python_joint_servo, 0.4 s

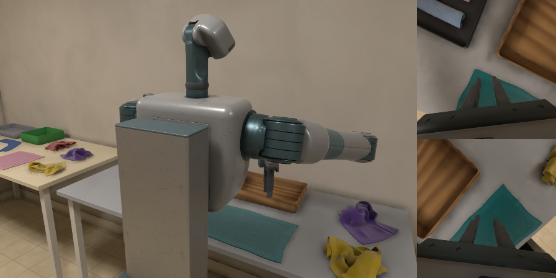R joints 76 29 -90 114 -105 90 -37, 513 -92 942, 1 -2 -100, -84 -54 1, 41. L joints 87 36 -110 108 -99 69 -74, 557 171 908, 0 -2 -100, 54 -84 1, 32. Torso joints 800. Base. Camera -666 -417 1532, 85 45 -28, 47 -88 1
right.servo_j([1.322, 0.505, -1.576, 1.997, -1.833, 1.571, -0.641])
right.gripper.move(0.041)
left.servo_j([1.526, 0.633, -1.921, 1.885, -1.727, 1.209, -1.284])
left.gripper.move(0.032)
torso.move(0.800)
base.move(0.000, 0.000, 0.000)

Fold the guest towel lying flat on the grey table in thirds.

right.servo_j([1.304, 0.335, -1.627, 2.094, -1.859, 1.605, -0.666])
right.gripper.move(0.038)
left.servo_j([1.516, 0.662, -1.932, 1.903, -1.747, 1.181, -1.417])
left.gripper.move(0.035)
